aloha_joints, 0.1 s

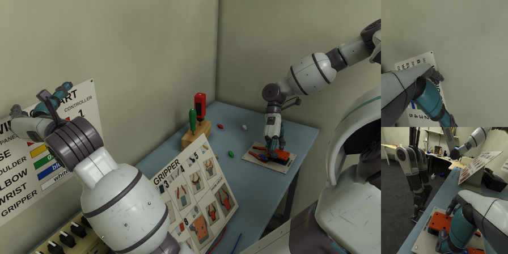R joints 78 78 -109 93 130 -64 -92, 373 -482 37, -32 3 -95, 1 100 2, 27, tips 24 25 134, 25 90 136, 8 56 79. L joints 36 10 10 114 33 -67 98, 781 247 496, 64 -77 9, -72 -55 43, 119, tips 21 14 152, 30 -130 154, 6 -130 154. Torso joints 562. Base. Camera 83 677 868, 45 -72 -52, -85 -53 0
[0.632, 0.175, 0.172, 1.990, 0.579, -1.173, 1.710, 1.00, 0.021, 0.014, 0.152, 0.030, -0.130, 0.154, 0.006, -0.130, 0.154, 1.361, 1.368, -1.908, 1.619, 2.276, -1.125, -1.613, 0.23, 0.024, 0.025, 0.134, 0.025, 0.090, 0.136, 0.008, 0.056, 0.079, 0.562, 0.000, 0.000, 0.000]

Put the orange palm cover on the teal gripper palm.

[0.632, 0.175, 0.172, 1.989, 0.579, -1.172, 1.709, 1.00, 0.021, 0.013, 0.152, 0.030, -0.130, 0.154, 0.006, -0.130, 0.154, 1.355, 1.359, -1.910, 1.609, 2.273, -1.123, -1.610, 0.10, 0.025, 0.033, 0.132, 0.026, 0.083, 0.133, 0.008, 0.056, 0.079, 0.562, 0.000, 0.000, 0.000]
